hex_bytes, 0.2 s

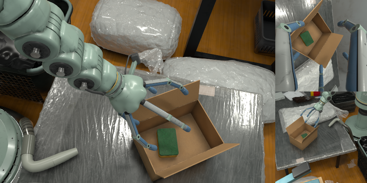R 108 698 308, 64 77 -2, 21 -20 -96, 163, tips 0 -88 191, 83 -27 192, 52 71 192, -52 71 191, -83 -27 192. Camera 1341, 5 88 48, 100 -6 0

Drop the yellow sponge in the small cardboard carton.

done
